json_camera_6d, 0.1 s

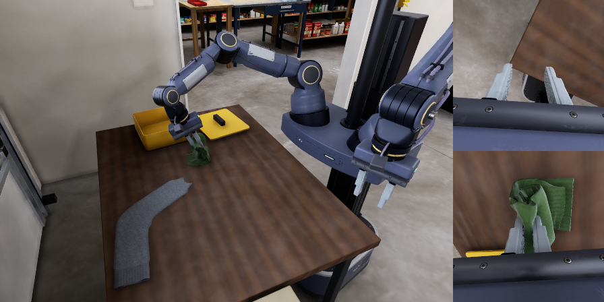R -105 -21 1033, 40 70 59, -89 45 8, 10. L 327 101 634, 0 82 57, -71 -40 58, 44. Base. Camera 631, -1 -82 -57
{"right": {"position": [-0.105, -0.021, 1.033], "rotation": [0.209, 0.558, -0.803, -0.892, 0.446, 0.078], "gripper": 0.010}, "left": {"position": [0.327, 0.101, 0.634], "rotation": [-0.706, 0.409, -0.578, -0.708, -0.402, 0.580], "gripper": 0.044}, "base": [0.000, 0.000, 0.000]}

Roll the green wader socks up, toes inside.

{"right": {"position": [-0.113, -0.013, 1.036], "rotation": [0.222, 0.561, -0.798, -0.868, 0.486, 0.100], "gripper": 0.040}, "left": {"position": [0.327, 0.101, 0.634], "rotation": [-0.707, 0.408, -0.578, -0.707, -0.403, 0.581], "gripper": 0.044}, "base": [0.000, 0.000, 0.000]}
